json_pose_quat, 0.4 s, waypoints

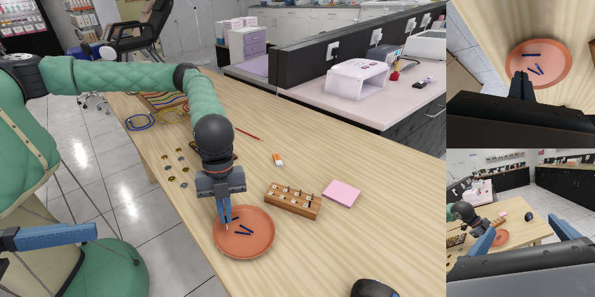R 691 -365 301, 89 40 -22, 43 -90 8, 110. L 780 -95 56, 6 -27 -96, 98 21 1, 4. Camera 865 -446 511, -16 80 -57, 99 13 -10
{"right": {"position": [0.691, -0.365, 0.301], "rotation": [0.108, -0.758, -0.195, -0.613], "gripper": 0.110}, "left": {"position": [0.780, -0.095, 0.056], "rotation": [0.111, 0.622, 0.770, -0.086], "gripper": 0.004}}

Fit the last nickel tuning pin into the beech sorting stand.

{"right": {"rotation": [0.107, -0.757, -0.196, -0.614]}, "left": {"position": [0.812, -0.067, 0.087], "rotation": [-0.029, 0.721, 0.691, 0.035], "gripper": 0.000}}
